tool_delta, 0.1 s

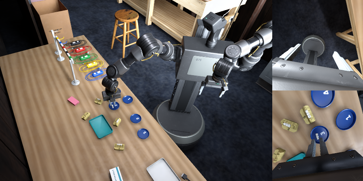R -97 994 803, 3 99 10, 96 -5 27, 14. L 492 817 762, 0 100 0, -99 0 13, 110. Camera 1046, 4 73 68, 100 -6 0

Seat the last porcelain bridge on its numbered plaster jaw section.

R501500502500500500500 L500500500
